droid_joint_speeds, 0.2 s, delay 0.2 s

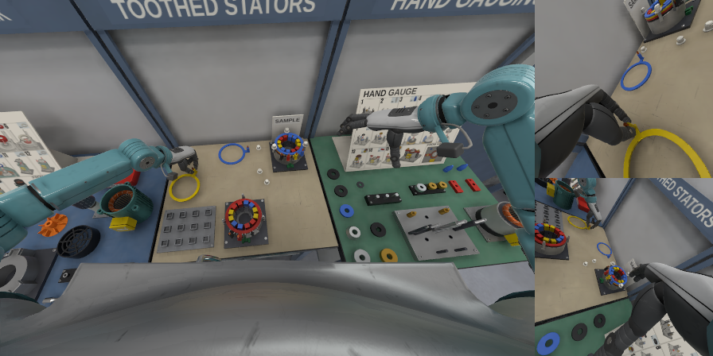R joints 28 53 -11 125 71 -85 -4, 409 -255 255, 0 0 -100, 70 71 0, 96, tips 15 -30 112, 21 123 113, 4 124 114. L joints 42 55 -64 93 51 -38 17, 494 284 41, 0 0 -100, -91 41 0, 1, tips 15 -34 124, 17 -56 126, 6 -44 68. Torso joints 391. Base. Camera 110 0 612, 51 0 -86, 0 -100 0

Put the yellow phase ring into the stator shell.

[0.00, 0.00, 0.00, 0.00, 0.00, 0.00, 0.00, 0.00, 0.000, 0.000, 0.000, 0.000, 0.000, 0.000, 0.000, 0.000, 0.000, 0.09, 0.11, 0.07, 0.21, 0.09, -0.18, 0.03, 1.00, 0.000, 0.000, 0.000, 0.000, 0.000, 0.000, 0.000, -0.001, -0.011, 0.000, 0.000, 0.000, 0.00]
